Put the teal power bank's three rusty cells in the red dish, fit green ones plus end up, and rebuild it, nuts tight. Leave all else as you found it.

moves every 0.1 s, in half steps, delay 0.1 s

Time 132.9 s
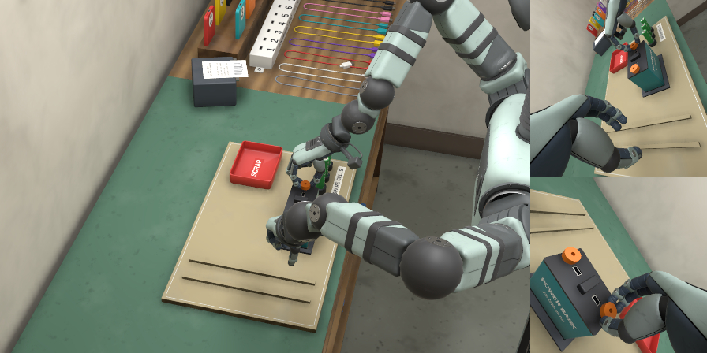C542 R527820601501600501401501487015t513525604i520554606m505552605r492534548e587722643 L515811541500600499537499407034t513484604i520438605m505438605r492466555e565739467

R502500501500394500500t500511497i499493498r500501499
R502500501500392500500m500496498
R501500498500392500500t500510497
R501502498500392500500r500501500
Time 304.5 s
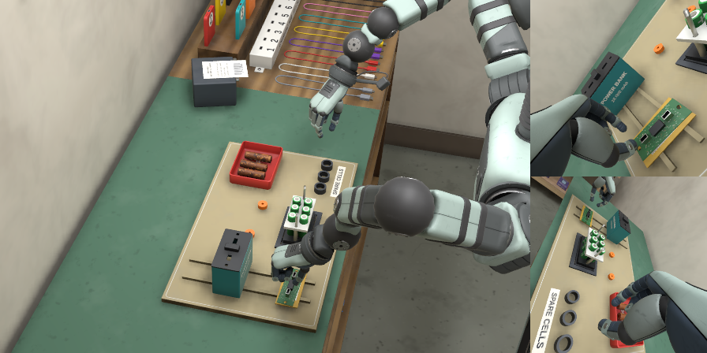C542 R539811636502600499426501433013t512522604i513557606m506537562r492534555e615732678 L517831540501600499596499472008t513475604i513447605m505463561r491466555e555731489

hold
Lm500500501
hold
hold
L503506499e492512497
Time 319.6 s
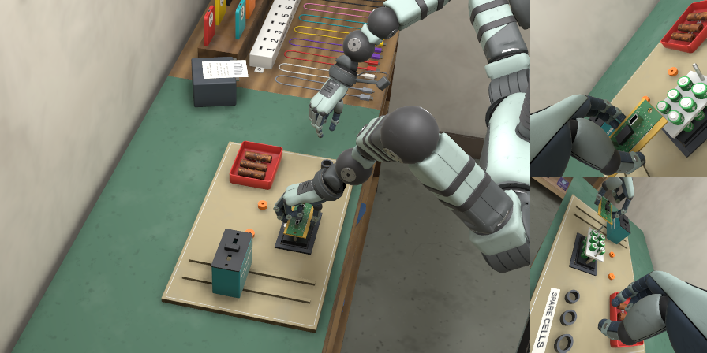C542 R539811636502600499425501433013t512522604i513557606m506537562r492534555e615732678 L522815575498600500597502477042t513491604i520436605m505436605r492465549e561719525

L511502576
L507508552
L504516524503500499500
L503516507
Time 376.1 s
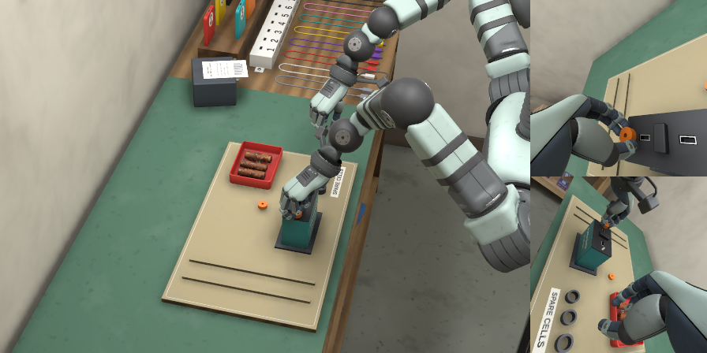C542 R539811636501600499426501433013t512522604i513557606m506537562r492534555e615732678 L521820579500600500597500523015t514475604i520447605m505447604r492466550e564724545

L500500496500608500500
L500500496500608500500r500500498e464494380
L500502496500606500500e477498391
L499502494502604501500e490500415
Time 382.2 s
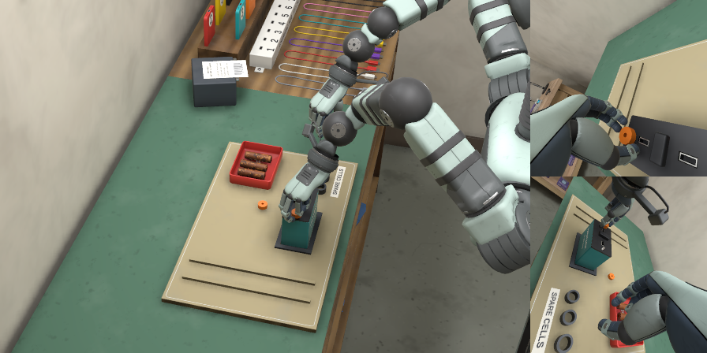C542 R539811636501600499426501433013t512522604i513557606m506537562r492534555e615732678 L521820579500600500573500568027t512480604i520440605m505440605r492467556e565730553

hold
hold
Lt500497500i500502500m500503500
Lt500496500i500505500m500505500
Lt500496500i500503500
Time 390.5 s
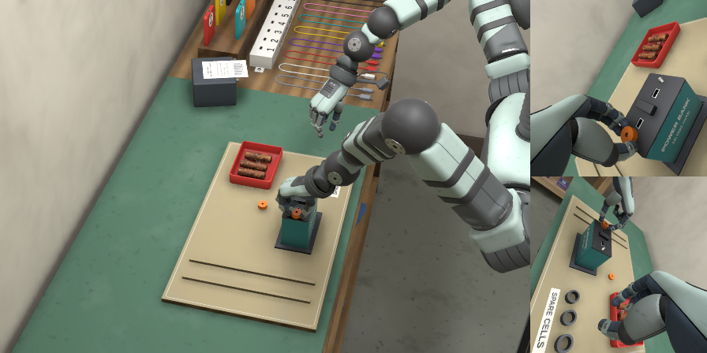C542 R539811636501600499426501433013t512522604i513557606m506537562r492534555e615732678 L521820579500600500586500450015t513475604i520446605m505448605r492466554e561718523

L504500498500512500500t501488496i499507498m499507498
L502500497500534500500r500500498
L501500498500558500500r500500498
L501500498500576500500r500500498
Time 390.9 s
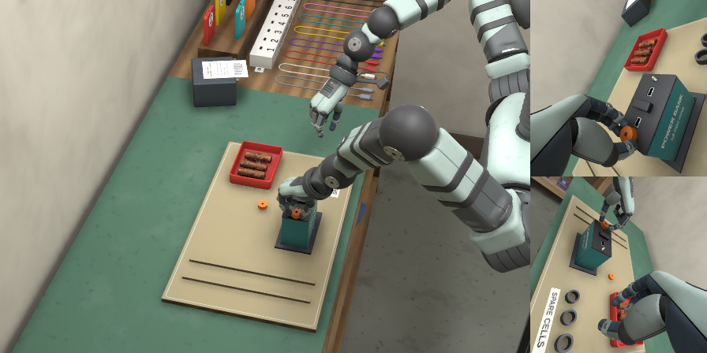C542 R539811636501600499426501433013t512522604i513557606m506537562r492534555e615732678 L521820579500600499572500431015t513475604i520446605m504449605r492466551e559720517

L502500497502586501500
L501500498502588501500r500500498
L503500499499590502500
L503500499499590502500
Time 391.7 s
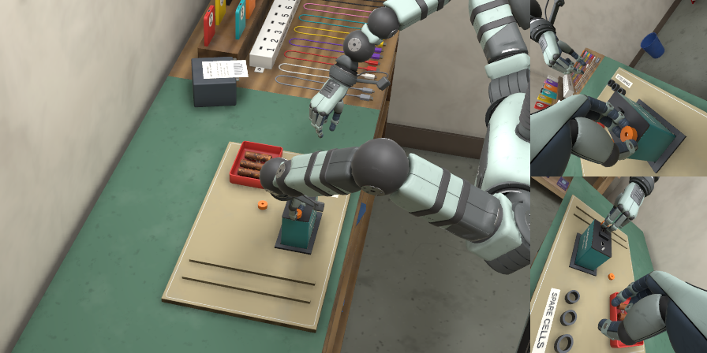C542 R539811636501600499425501433013t512522604i513557606m506537562r492534555e615732678 L521820579500600500453500412015t513475604i520446605m504449605r492465547e549733515

L502500497499570502500t499488496m501505498r500499499
L502500497499568502500
L502500497500568500500
L502500497500568500500
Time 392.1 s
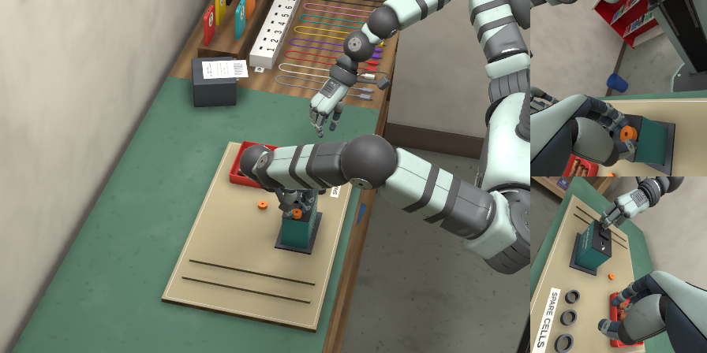C542 R539811636501600499425501433013t512522604i513557606m506537562r492534555e615732678 L521820579500600501415500447015t513474604i520446605m505448605r492464546e546739526

L500502496499568502500
L500502496497568501500
L500500496497568501500
L500500496500568500500
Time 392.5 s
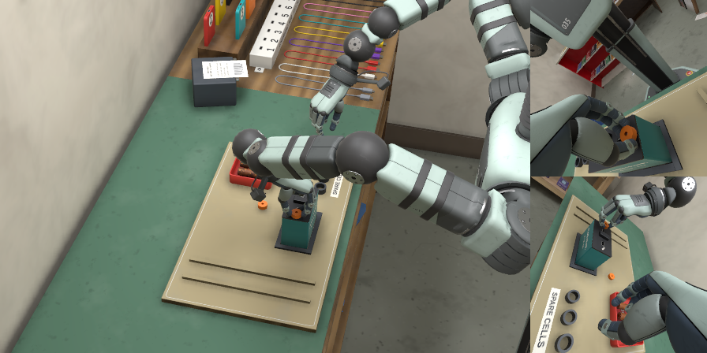C542 R539811636501600499425501433013t512522604i513557606m506537562r492534555e615732678 L521820580500600500400500495015t513474604i520446605m505448605r492464546e546746537

L500502496500552500500
L500502496500524500500
hold
hold
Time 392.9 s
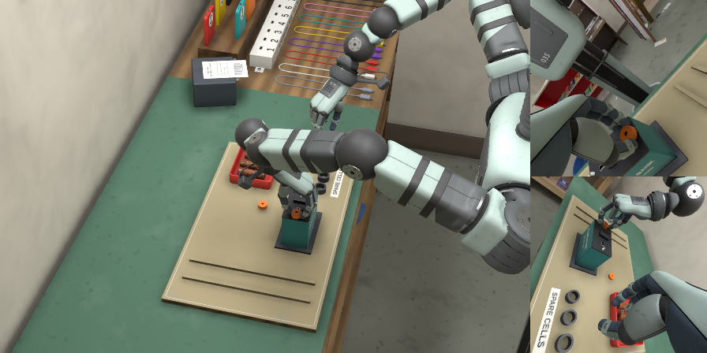C542 R539811636501600499426501433013t512522604i513557606m506537562r492534555e615732678 L521820580500600500402500519015t514474604i520446605m505448605r492464546e546749541

Rt500499500i500502500m500500501
Rt500492502i500510502m499500510
Rt500481501i502520501m498512529
Rt500473500i505523500m497534539 Lt498489497
Rt500476497i505521497m500550531
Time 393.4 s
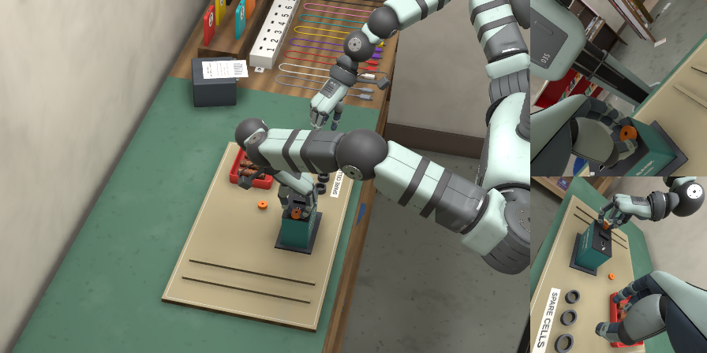C542 R539811636501600499426501433034t512510606i514571607m504541583r492534555e615732678 L521820580500600500402500519015t514474604i520446605m505448605r492464546e546749541

Ri505514497m501536514
Rm502524502
Ri502504499
Rt500499500
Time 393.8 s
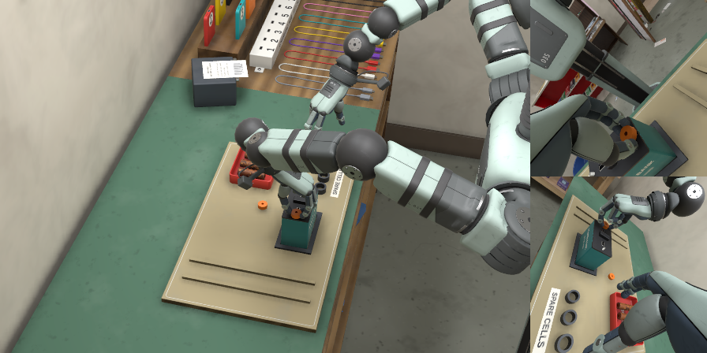C542 R539811636501600499426501433081t512491603i519589604m505586606r492534555e615732678 L521820580500600500402500519015t513474604i520446605m505448605r492464546e546749541

hold
hold
L502500497500500500500
hold
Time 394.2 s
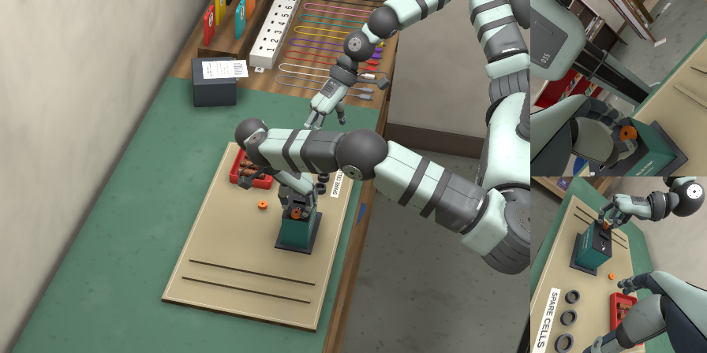C542 R539811636501600499426501433081t512490603i520589604m505590605r492534555e615732678 L521820580501600500402501520015t513474604i520446605m505448605r492464546e546749541

hold
hold
R494502491500496500500t500502501i500498501m500497500 L500500496t498493498i499504499m500504498
R483508482500494500500t500506501i500494501m500494500 L500500493499498502500t500499500i500501500m500501500
R465516469502488501500t500509501i500491501m500491500 Lt500501500i500499500m500499500
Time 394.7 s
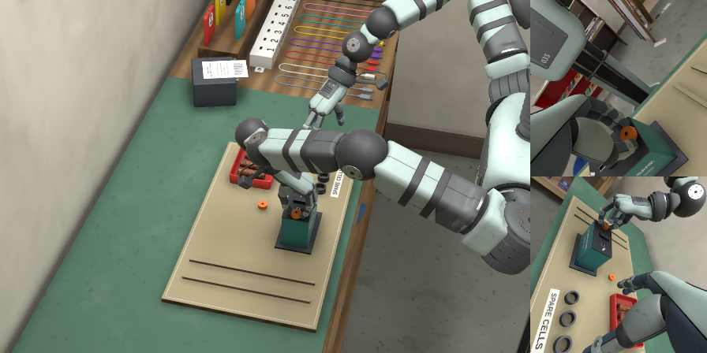C542 R537812635502600499427501432081t512492604i520586605m505587605r492534555e612732677 L521820580500600500402500519016t513475604i520445605m505448605r492464546e546749541

R450524456502482501500t500510500i500490500m500489500 L500498496
R437532446500478500500t500511500i500490500m500489500 L500488496t500501500i500499500m500499500
R431536440499478502500t500511500i500490500m500489500 L500474493t500501500i500499500m500499500
R430536439499476502500t500511500i500489500m500489500 L500464486500496500500t500504500i500496500m500496500
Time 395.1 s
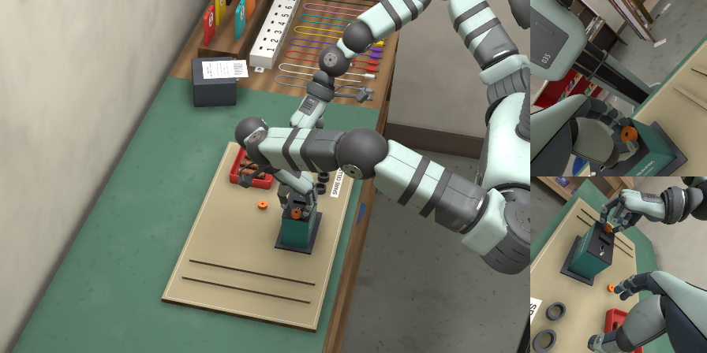C542 R524819624502600500438501421056t513505604i520573606m505574605r492534555e595735668 L520817579500600500402500519019t514476604i520444605m505445606r492464546e547747541

R431534440501476503500t500511500i500489500m501489500 L503462481502490501500t499507500i500493500m500491499r500501504
R431534440501476503500t500505500i500499500m500498500 L504474479502474501500i500495500m500492500r500502505
R433536441501476503500t500499500i500499500m500499500 L501488479500454500500t499505500r500502506
R442538449500480500500t500501500i500498500m500498500 L499496468501436498500i500499500m500499500r500501505
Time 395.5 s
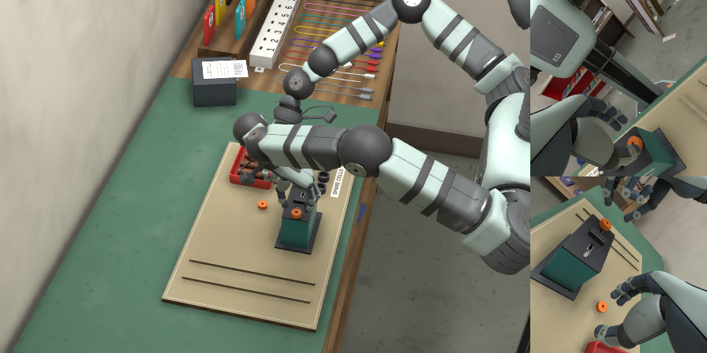C542 R509827612501600500454500411041t513513604i520566606m505566605r492534555e578744655 L520812575500600500400500500032t513482604i520438605m505437605r492466551e547741534

R455538460500484500500t501500500i500499500m500499500 L496496455501424498500r500500504
R474532477t500506499i500497499m500497499 L497496448500418500500
R492524490501498503500t500501500i500498500m500498500 L499496450500416500500
R502512501t500501500i500499500m500499500 L499496450500416500500
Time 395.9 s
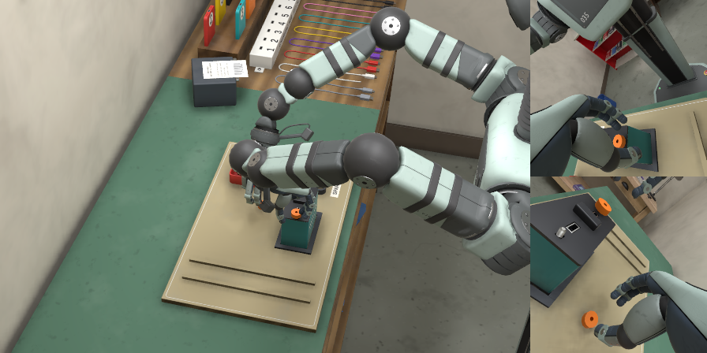C542 R502834606501600500460500408035t513516604i520563605m505563605r492534555e571752648 L519812565500600500417500444034t513484604i520437605m505437605r492466555e549732517

Rt500504500i500497500m500497500 L496498450500418500500
R502500501500500500500t500501500i500499500m500499500 L496498450500418500500
L496498450500418500500e536476424
R503498499i500501500m500501500 L496498450500418500500
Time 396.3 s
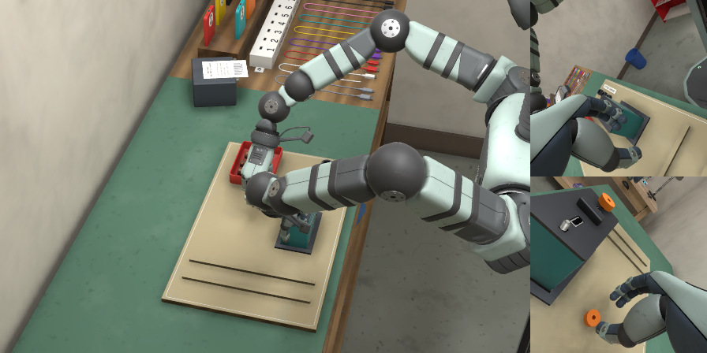C542 R502835606500600500461500408032t513517604i520562605m505562605r492534555e570752648 L518812554500600499466500406034t513484604i520437605m505437605r492466555e557724500

L496498450500418500500
L496496455500422500500
L497496460500432500500
L497498472500450500500
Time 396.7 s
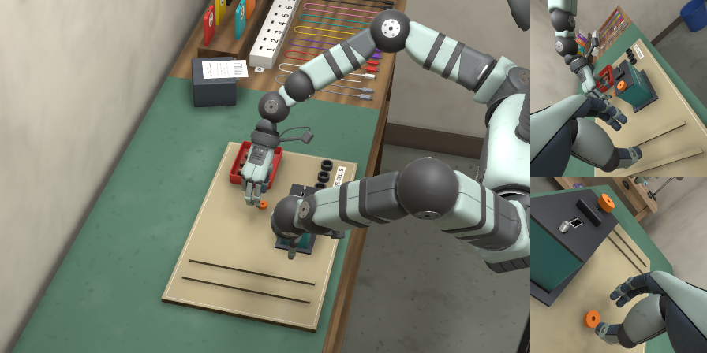C542 R502835606500600500461500408034t513516604i520562605m505562605r492534555e570752648 L517811544501600500522500403034t513484604i520437605m505437605r492466555e567720488

L499498483499468502500
L500498493499486502500
L501498498
hold
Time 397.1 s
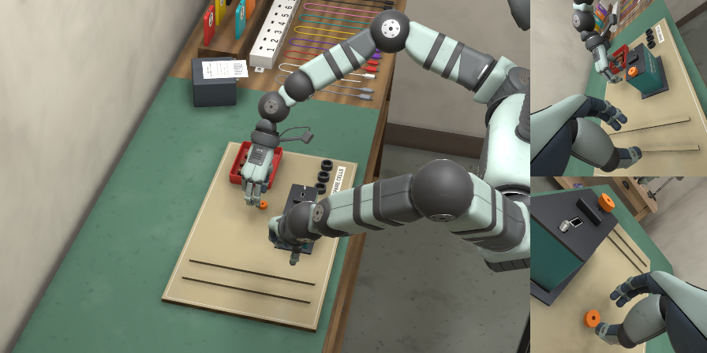C542 R502835606500600500461500408034t513516604i520562605m505562605r492534555e570752648 L516811542500600499536500407034t513484604i520437605m505437605r492466555e569719486

hold
hold
hold
R503498502 L505498503
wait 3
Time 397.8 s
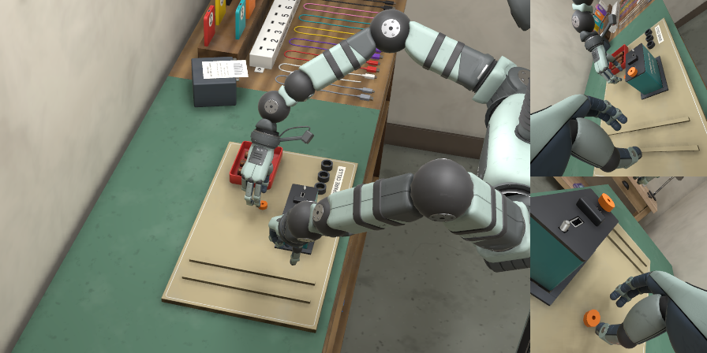C542 R502835606500600500461500408034t513516604i520562605m505562605r492534555e570752648 L516811542500600499536499407034t513484604i520437605m505437605r492466555e569719487

R505500503t500502500i500499500m500499500
R510500506t500506499i500497499m500497499r500500499
R512498507t500502500i500499500m500499500r500500501
R510496506t500499500
R507498504r500500501
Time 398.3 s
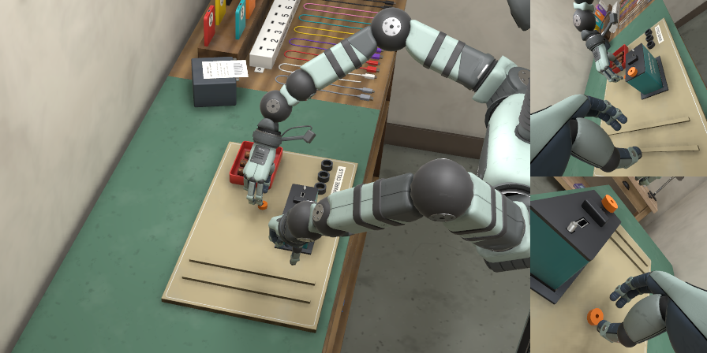C542 R504835607500600500460500408029t513520604i520561605m505561605r492534555e571751650 L516811542500600499536499407034t513484604i520437605m505437605r492466555e569719487

hold
hold
hold
R503506499
R503514499
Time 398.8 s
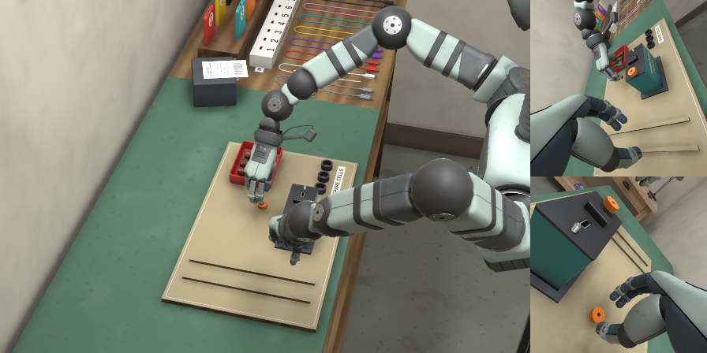C542 R504835608500600500460500408031t513517604i520561605m505561605r492534556e571752650 L516811542500600499536499407034t513484604i520437605m505437605r492466555e569719487

R502522501
R502524501
R504522500
R502516501
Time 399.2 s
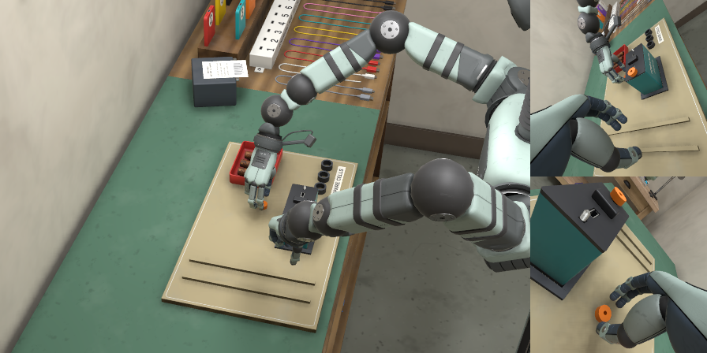C542 R504840607501600500461500408031t513517604i520561605m505561605r492534556e570755649 L516811542500600499536499407034t513484604i520437605m505437605r492466555e569719487

R502508501 L504498500
hold
hold
hold
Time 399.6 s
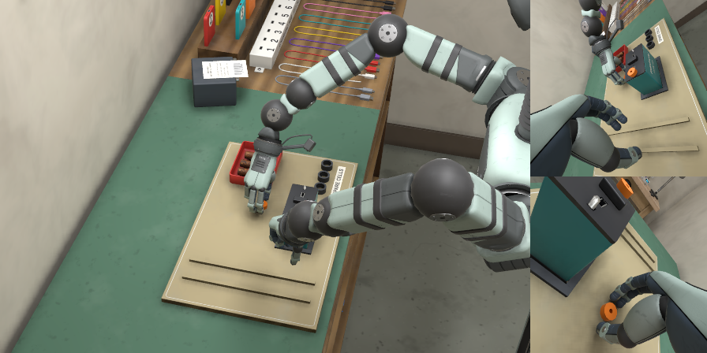C542 R504842607500600500461500408031t513517604i520561605m505561605r492534556e570756649 L517811542500600499536499407034t513484604i520437605m505437605r492466555e569718487

Rt500503500i500497500m500497500
Rt500506500i500493500m500495500
Rt500509500i500495500
Rt500504500i500495500m500495500
Rt500503500i500495500m500495500
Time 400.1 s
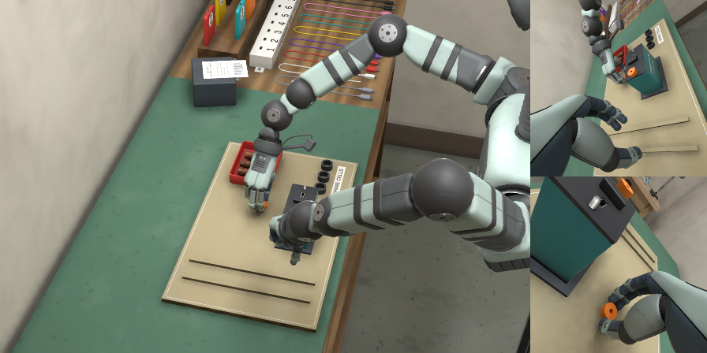C542 R504842608500600500461500408019t513524604i520556605m505556605r492534556e570756649 L517811542500600499536499407034t513484604i520437605m505437605r492466555e569718487

Rt500498500i500499500m500498500
Rt500503499i500499499r500500499
Rt501507498i499499499m500500499r500500497
R503492499m500499499
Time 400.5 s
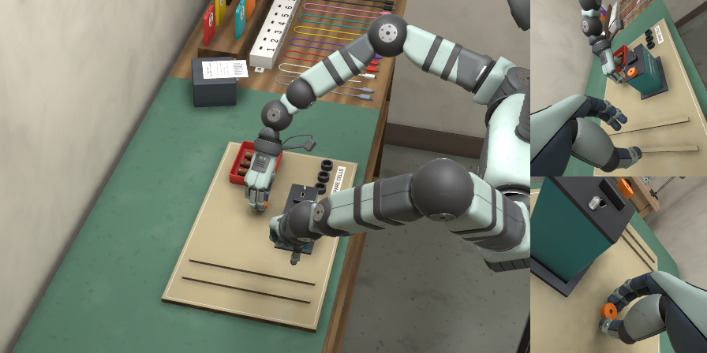C542 R504842608500600500460500408017t513525604i520555605m505554605r492534555e570756649 L517811542500600499536499407034t513484604i520437605m505437605r492466555e569718487

R503480499t501506499i499496499m500498499
R504458500r500500498
R504432500t500505499m500497499r500500498
R506414499r500500498
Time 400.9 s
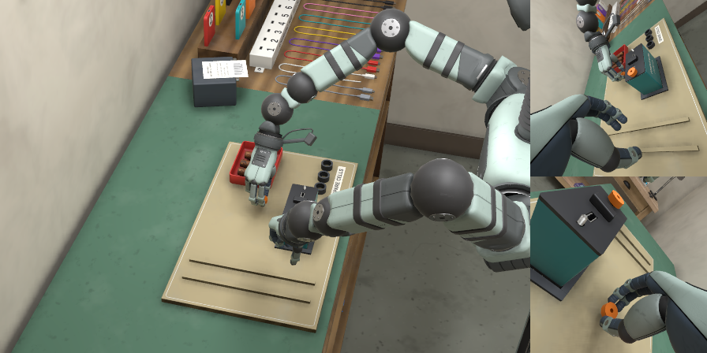C542 R504833608500600500460500408016t513525604i520555605m505554605r492534552e572750650 L516811542500600499536499407034t513484604i520437605m505437605r492466555e569718487

R509408496r500500498e522454507
R515420495500492500500r500500498
R518448497500482500500
R519472496500464500500
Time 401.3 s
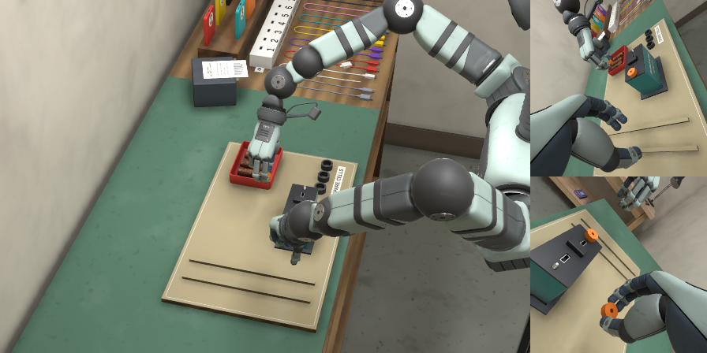C542 R507817607500600500466500406016t513525604i520555605m505553604r492534549e576741651 L517811542500600499536499407034t513484604i520437605m505437605r492466555e569718487

R518482495500444500500r500501499
R519488493500430500500
R521492492500424500500
R527492491500422500500
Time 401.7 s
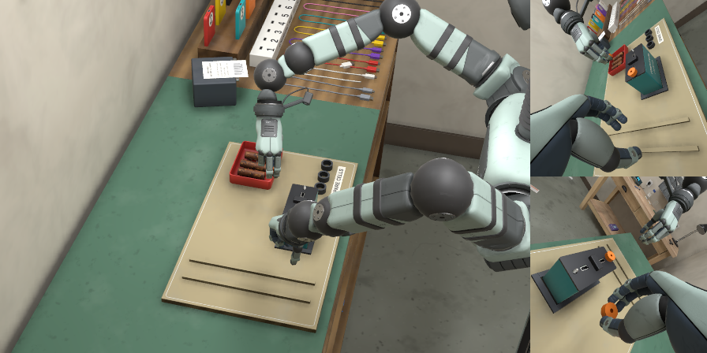C542 R510815605500600500514500401016t513525604i520555605m505553604r492535549e572743644 L516811542500600499536499407034t513484604i520437605m505437605r492466555e569718487

R529492492500420500500r500501499
R530496490500420500500
R530498490502420501500
R531500491503422499500
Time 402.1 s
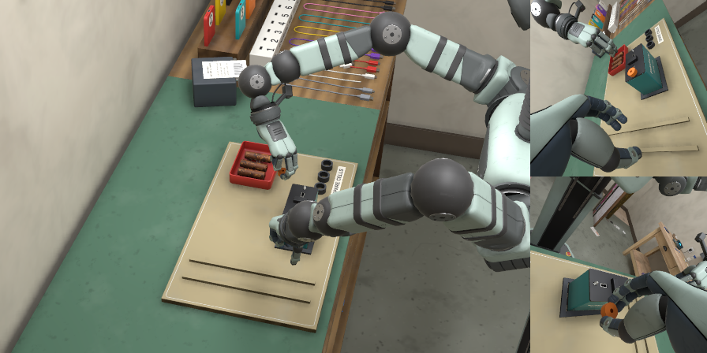C542 R516814603499600500567500426016t513525604i520555605m505553604r492536548e567747634 L517811542500600499536499407034t513484604i520437605m505437605r492466555e569718487

R532498490501422498500
R532500490500422500500
R531500491500420500500
R530500493502424501500e500492448
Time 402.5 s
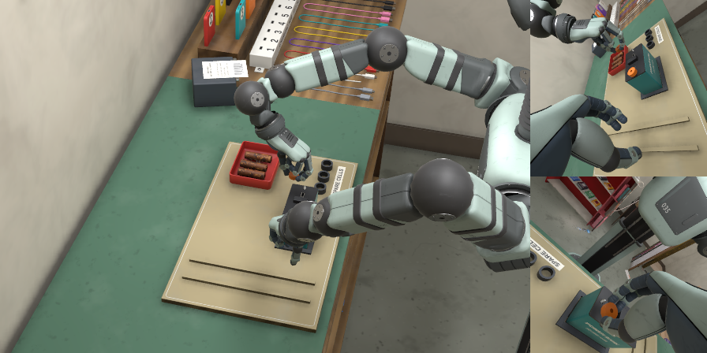C542 R522814601500600500597500477016t513525604i520555605m505553604r492536548e565749623 L516811542500600499536499407034t513484604i520437605m505437605r492466555e569718487

R525500494502430501500e501490449
R519500496500446500500e502494459
R514502497500464500500
R512508500500482500500
